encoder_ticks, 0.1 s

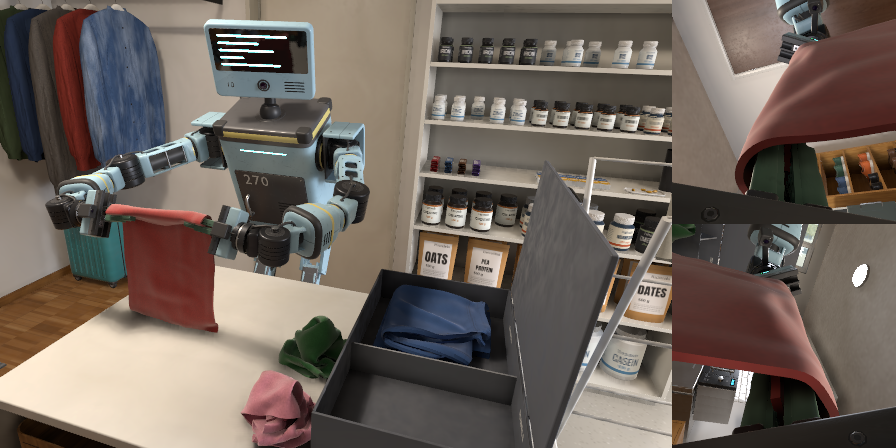R joints 100 28 -82 48 -1 71 142, 654 -104 1102, 1 99 10, -50 -9 86, 3. L joints 101 25 -79 46 -3 70 144, 659 75 1113, 0 -99 12, 49 -10 -87, 3. Torso joints 440. Base. Camera 1453 667 1467, -90 -28 -35, -31 95 4
3191,2372,1120,2596,2031,2854,3669,3,3193,2327,1145,2573,2012,2841,3691,3,440,0,0,2048

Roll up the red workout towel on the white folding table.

3179,2371,1106,2593,2049,2859,3741,1,3180,2325,1132,2567,2031,2845,3763,1,440,0,0,2048
